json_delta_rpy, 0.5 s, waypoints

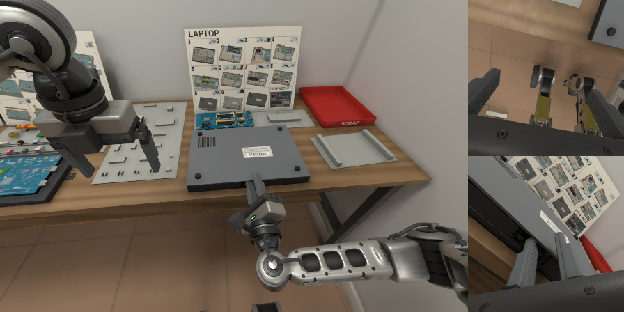R 411 -89 37, 100 0 0, 0 -50 87, 24. L 364 175 182, 0 0 -100, 0 -100 0, 110. Base. Head -6 46. Camera 120 -8 441, 69 -7 -72, -10 -100 0

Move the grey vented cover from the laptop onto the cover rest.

{"right": {"position": {"x": 0.5, "y": 5.4, "z": 3.5}, "rotation": {"roll": -21.0, "pitch": -0.1, "yaw": -0.1}, "grip": 0.12}, "left": {"position": {"x": -0.2, "y": 0.0, "z": 0.3}}, "head": {"pan": 0.1, "tilt": -0.1}}
